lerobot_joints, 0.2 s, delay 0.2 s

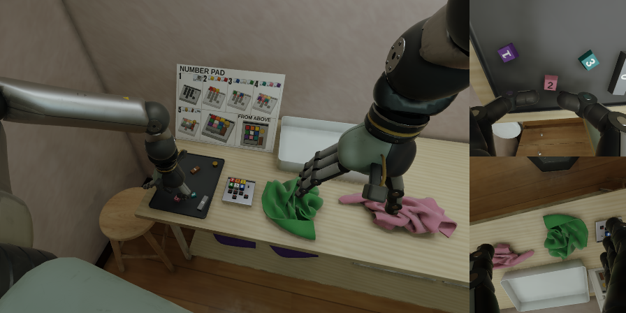R joints 134 26 -103 122 -74 37 97, 396 -75 1130, 0 0 -100, 0 100 0, 126, tips 0 -75 145, 23 74 147, 0 74 147, -23 74 147. L joints 102 61 -126 115 -67 -7 -133, 433 356 835, 0 5 -100, -7 -100 -5, 19, tips 0 19 129, 23 -102 129, 0 -17 131, -23 -101 131. Torso joints 731. Base. Camera 129 30 1457, 63 24 -74, 35 -93 0
{"right_j1.pos": 134.2, "right_j2.pos": 25.7, "right_j3.pos": -102.7, "right_j4.pos": 122.2, "right_j5.pos": -74.1, "right_j6.pos": 37.1, "right_j7.pos": 97.3, "right_grip.pos": 100, "right_thumb_x.pos": 0.0, "right_thumb_y.pos": -75.3, "right_thumb_z.pos": 145.1, "right_index_x.pos": 23.0, "right_index_y.pos": 73.6, "right_index_z.pos": 146.7, "right_middle_x.pos": 0.0, "right_middle_y.pos": 73.6, "right_middle_z.pos": 146.7, "right_ring_x.pos": -23.0, "right_ring_y.pos": 73.6, "right_ring_z.pos": 146.7, "left_j1.pos": 102.1, "left_j2.pos": 61.2, "left_j3.pos": -125.5, "left_j4.pos": 114.6, "left_j5.pos": -67.1, "left_j6.pos": -6.6, "left_j7.pos": -133.5, "left_grip.pos": 15, "left_thumb_x.pos": 0.0, "left_thumb_y.pos": 19.2, "left_thumb_z.pos": 129.2, "left_index_x.pos": 23.0, "left_index_y.pos": -102.4, "left_index_z.pos": 129.4, "left_middle_x.pos": 0.0, "left_middle_y.pos": -17.1, "left_middle_z.pos": 131.0, "left_ring_x.pos": -23.0, "left_ring_y.pos": -100.9, "left_ring_z.pos": 130.7, "t1.pos": 731.0, "forward.pos": 0.0, "left.pos": 0.0, "turn_left.pos": 0.0}

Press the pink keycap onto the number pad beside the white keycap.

{"right_j1.pos": 134.2, "right_j2.pos": 25.7, "right_j3.pos": -102.7, "right_j4.pos": 122.2, "right_j5.pos": -74.1, "right_j6.pos": 37.2, "right_j7.pos": 97.3, "right_grip.pos": 100, "right_thumb_x.pos": 0.0, "right_thumb_y.pos": -75.3, "right_thumb_z.pos": 145.1, "right_index_x.pos": 23.0, "right_index_y.pos": 73.6, "right_index_z.pos": 146.8, "right_middle_x.pos": 0.0, "right_middle_y.pos": 73.6, "right_middle_z.pos": 146.8, "right_ring_x.pos": -23.0, "right_ring_y.pos": 73.6, "right_ring_z.pos": 146.8, "left_j1.pos": 99.7, "left_j2.pos": 60.2, "left_j3.pos": -125.8, "left_j4.pos": 112.9, "left_j5.pos": -65.0, "left_j6.pos": -7.8, "left_j7.pos": -134.2, "left_grip.pos": 15, "left_thumb_x.pos": 0.0, "left_thumb_y.pos": 19.3, "left_thumb_z.pos": 129.3, "left_index_x.pos": 23.0, "left_index_y.pos": -102.1, "left_index_z.pos": 129.2, "left_middle_x.pos": 0.0, "left_middle_y.pos": -17.2, "left_middle_z.pos": 130.9, "left_ring_x.pos": -23.0, "left_ring_y.pos": -102.7, "left_ring_z.pos": 129.1, "t1.pos": 730.8, "forward.pos": 0.1, "left.pos": 0.0, "turn_left.pos": 0.0}
